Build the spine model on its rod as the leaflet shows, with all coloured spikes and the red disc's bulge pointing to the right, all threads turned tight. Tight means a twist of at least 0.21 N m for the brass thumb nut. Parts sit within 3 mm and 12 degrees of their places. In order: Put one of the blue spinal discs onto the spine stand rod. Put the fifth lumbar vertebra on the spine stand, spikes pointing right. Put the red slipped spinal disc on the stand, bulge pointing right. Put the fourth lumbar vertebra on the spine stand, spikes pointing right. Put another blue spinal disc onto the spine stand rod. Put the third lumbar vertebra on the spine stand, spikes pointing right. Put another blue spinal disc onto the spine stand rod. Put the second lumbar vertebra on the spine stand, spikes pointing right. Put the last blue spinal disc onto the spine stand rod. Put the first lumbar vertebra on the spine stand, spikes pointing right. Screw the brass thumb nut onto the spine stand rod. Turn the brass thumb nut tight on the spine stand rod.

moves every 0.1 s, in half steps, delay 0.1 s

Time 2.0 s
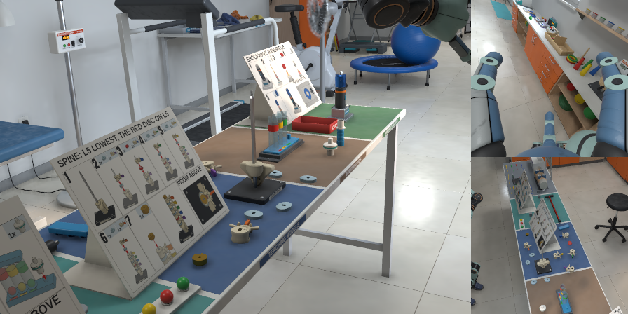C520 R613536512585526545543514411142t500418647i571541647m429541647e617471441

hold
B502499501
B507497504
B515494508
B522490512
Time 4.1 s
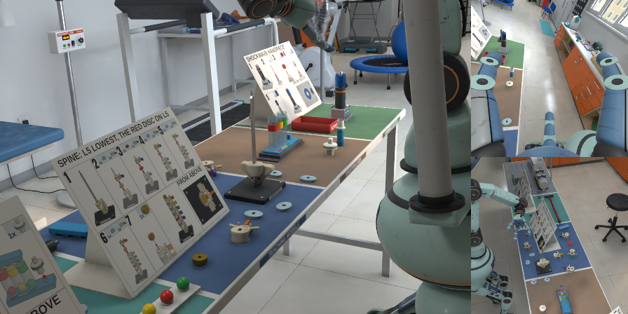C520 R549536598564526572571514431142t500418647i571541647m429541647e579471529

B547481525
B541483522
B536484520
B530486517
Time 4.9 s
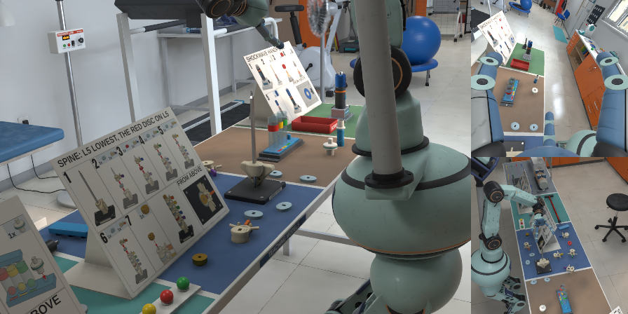C520 R523536620556526579578514439142t500418647i571541647m429541647e558471556

hold
hold
hold
hold
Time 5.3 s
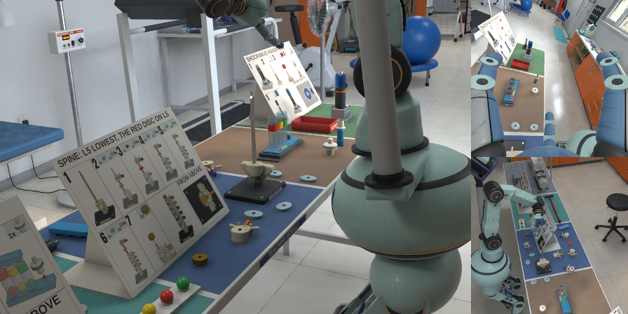C520 R523536619556526579578514439142t500418647i571541647m429541647e558471557

hold
hold
R502518514500500506500t500504500i496498500m504498500
R506540532498502515500t500512500i490494500m510494500
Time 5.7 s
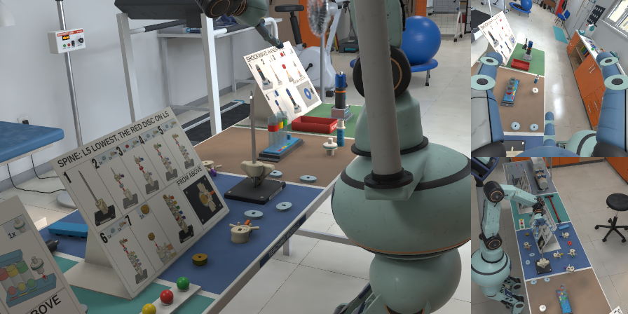C520 R523537620556526579578515440142t500418647i571541647m429541647e558471557

R508558546488502542500i490494500m510494500
R512566551475502569500t500510499i491495499m509495499
R514560544466504580500t500506500i491495500m509495500
R511556536463506581500t500505500i490495500m510495500
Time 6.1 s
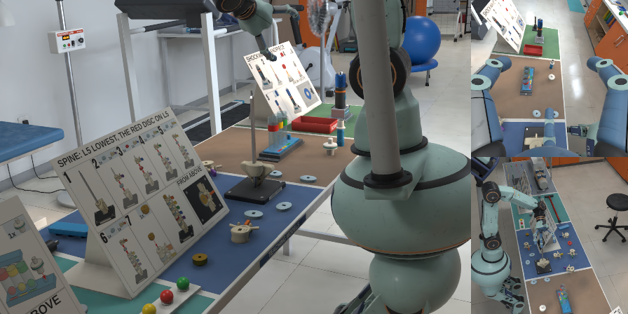C520 R525551630544553572568534434119t500432647i558534647m442534647e562470556

R507554529461508582500t500505500i490494500m510494500
R503550524461510577500t500507500i490494500m510494500
R504546518466512565500t500508500i490494500m510494500
R502544514470516558500t500508500i490494500m510494500
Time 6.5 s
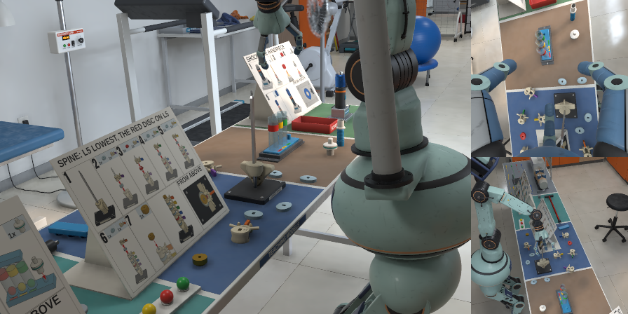C520 R525564635507587550539543419096t500439647i546527647m454527647e573469548

R501550510472520551500t500508500i496498500m504498500
R502560508475528546500t500508500i496498500m504498500
R501586502479546538500t500509500
R501612496481562531500t500499500
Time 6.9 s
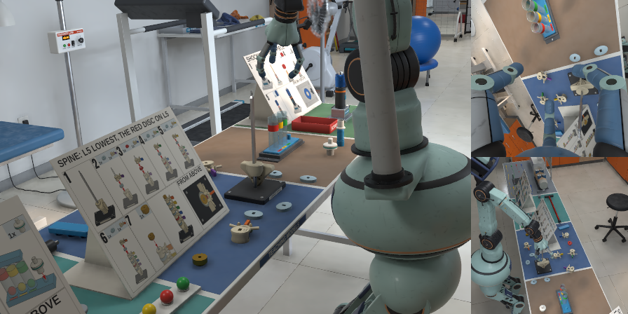C520 R525577637482593533506534406079t500450647i540523647m460523647e568469550

R498622494474568519500t500507499i487492497m513492497
R498622494469570508500t500504500i499499500m501499500
R497620497463566497500t500511499i490494498m510494498
R497622497461562489500t500501500i506503501m494503501
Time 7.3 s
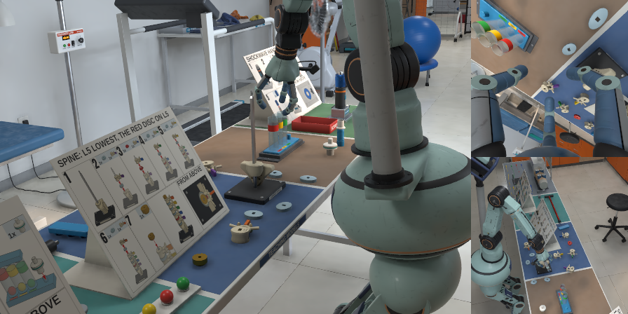C520 R525603636486597522455513412064t500456646i533519646m467519646e558473570

R497622499466554486500
R497620499472546486500
R499592498485528492500
R499562498495514497500i501501500m499501500
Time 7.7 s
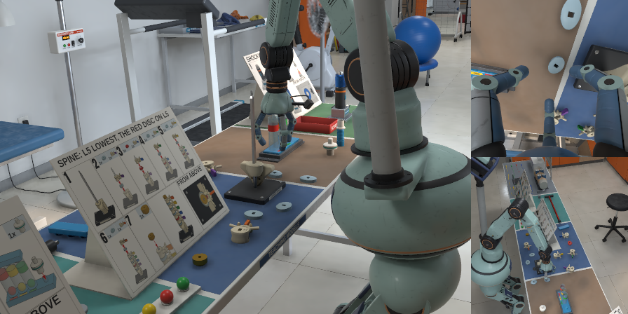C520 R525630635500600500426500433070t500456646i537521647m463521647e543488595

R500528500
R500508500
hold
hold
R500502500
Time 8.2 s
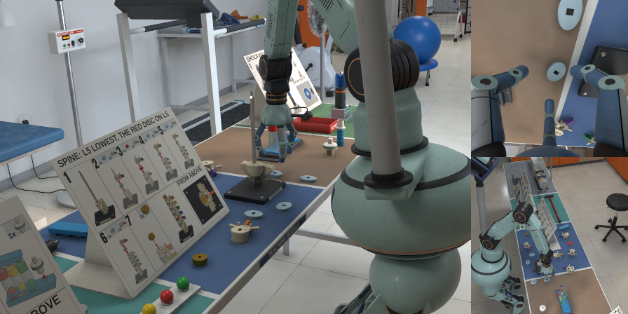C520 R525635635500600500423500436071t500456646i538522647m462522647e540494601

R502506499
R502510499500502500500
R502512499
R501510502
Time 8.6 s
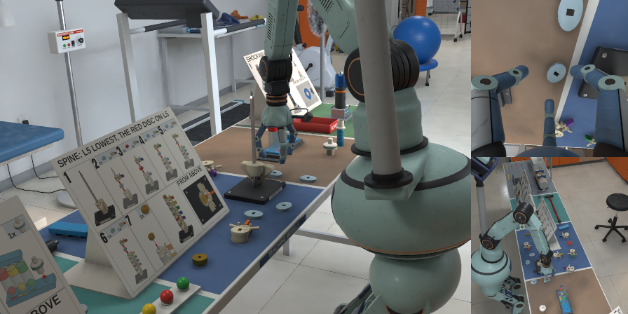C520 R525637635500600500423500436071t500456646i538522647m462522647e539495602

R502510499500502500500
R502512499
R502512499500502500500
R501510502
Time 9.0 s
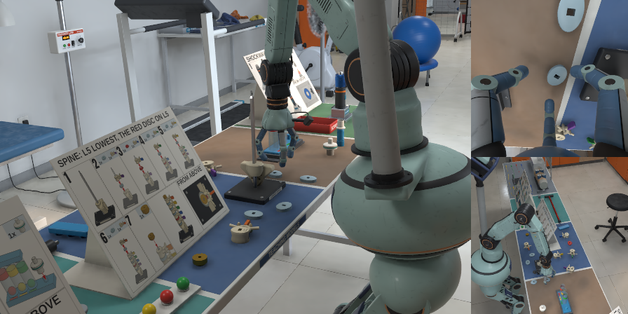C520 R526639635500600500422500437071t500456646i538522647m462522647e539496603

R500510500500502500500
R502512499
R502512499500502500500
R502510499
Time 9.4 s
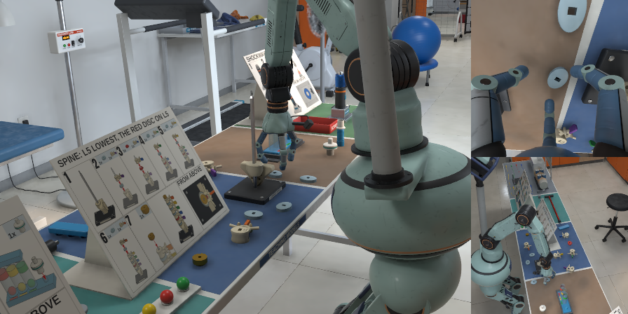C520 R526642635500600500422500438071t500456646i538522647m462522647e538498605

R502510499
R502512499500502500500
R501512502
R501510502
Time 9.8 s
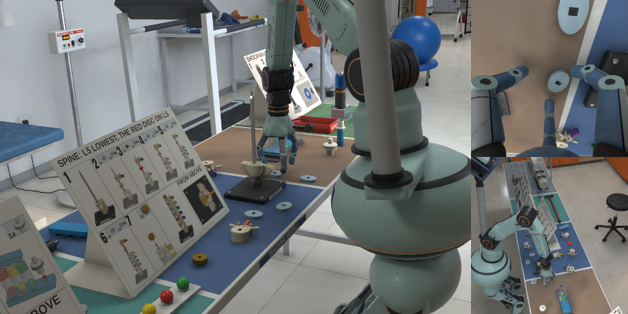C520 R526644635500600500421500439071t500456646i538522647m462522647e537500606

R500510500
R500510500
R500510500
R500510500
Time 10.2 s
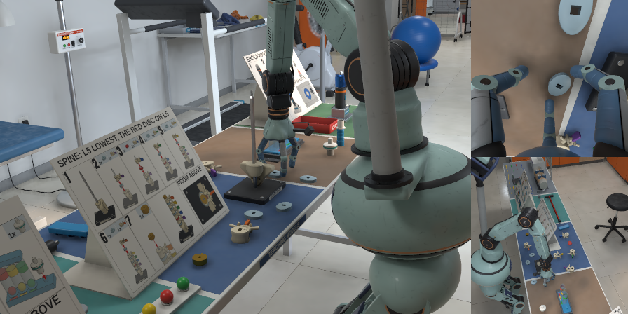C520 R526646635500600500421500439071t500456646i538522647m462522647e536502608

R500510500
R500510500
R500510500
R500500500
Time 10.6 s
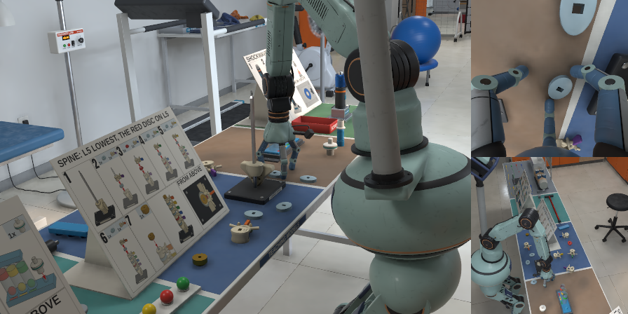C520 R526648635500600500421500439071t500456646i538522646m463522646e536503609

hold
R500500500
hold
hold
hold
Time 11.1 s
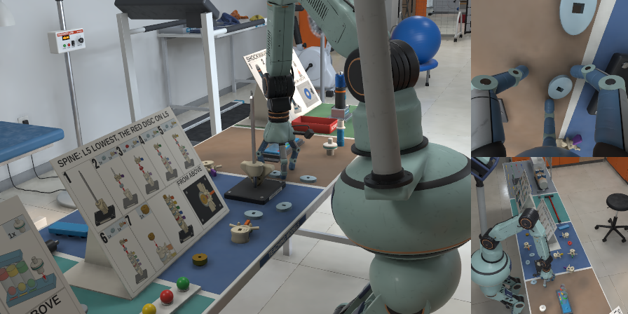C520 R526648635500600500421500439072t500456646i538522646m462522646e536503609

R499500498t500508500i493496500m507496500
R499502498t500512500i490494500m510494500
Rt500512500i490494500m510494500
Ri491495500m510494500
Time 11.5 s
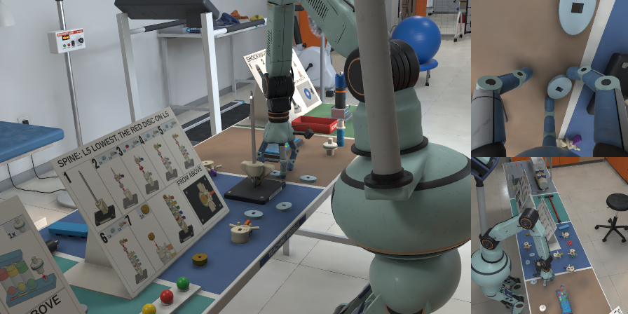C520 R526648635500600500421500439056t500465646i531518647m468518646e536503609

Rt500502499i496498499m504498499
Rt500503498i493497497m507496497
R500502500i493497497m507497497
hold
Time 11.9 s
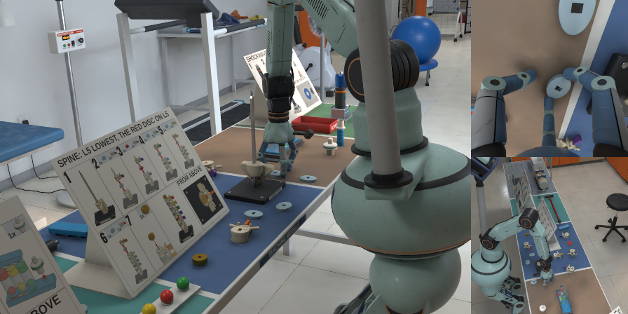C520 R526648634500600500421500439047t500471645i529515646m470515646e536503609

Rt500501500
hold
hold
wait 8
R499478498
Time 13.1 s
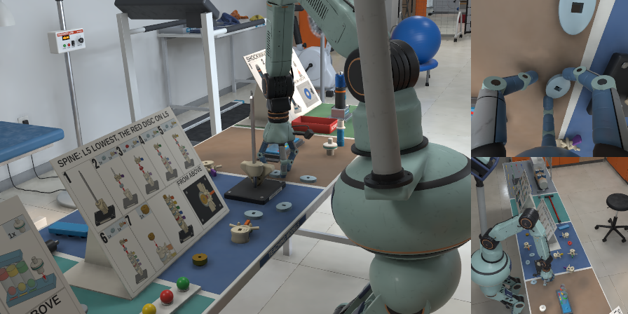C520 R526649635500600500421500439046t500472645i529514646m470514646e536503609

R499450498500504500500
R498420494500526500500
R494400489500552500500
R494398487502568499500
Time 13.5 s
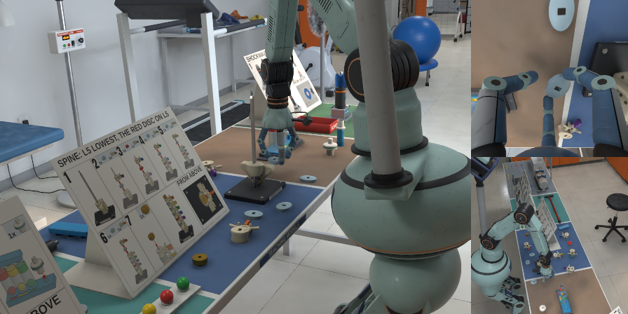C520 R526635634500600500413500451046t500472645i529514646m471514646e539495602

R493408485499576498500
R491416486499580498500
R491420486500580500500
R491424484500580500500
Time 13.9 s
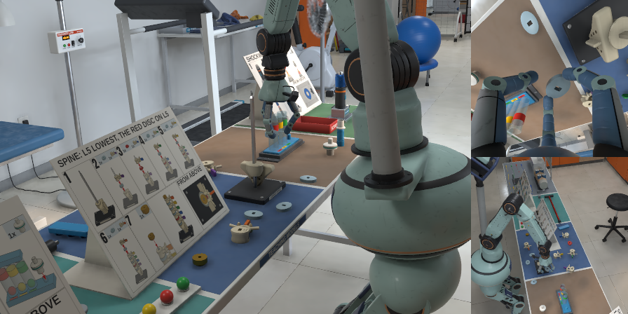C520 R524615631501600501400501506046t500472645i529514646m471514646e546482587

R491430484500580500500
R490432482500580500500
R490434482500578500500
R488434481500580500500
